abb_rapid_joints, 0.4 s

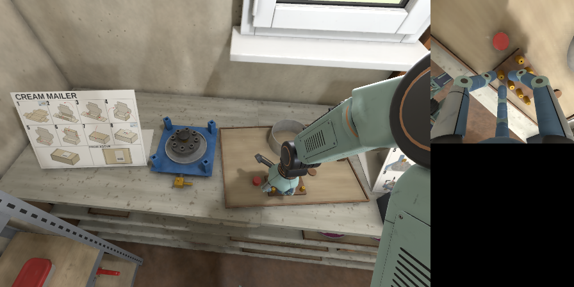R joints -19 28 125 -8 15 75, 393 139 881, 11 4 -99, 66 -75 5, 25, tips 0 -20 147, 18 10 146, -17 10 147. Torso joints 302. Base. Camera 39 234 1545, 56 20 -81, 33 -94 0
MoveAbsJ [-18.9,28.4,124.6,-8.1,14.7,74.8], vmax, fine, tool0;
g_MoveTo 24.7;
Set_thumb [0.0,-20.3,146.7];
Set_index [18.0,10.1,146.3];
Set_middle [-17.4,10.2,146.6];
Set_torso [301.9];
Set_base [0.0,0.0,0.0];

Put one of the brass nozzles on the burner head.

MoveAbsJ [-18.6,31.3,124.5,-9.6,11.8,75.7], vmax, fine, tool0;
g_MoveTo 17.1;
Set_thumb [0.0,-17.8,145.7];
Set_index [15.0,8.6,145.3];
Set_middle [-15.1,8.8,145.7];
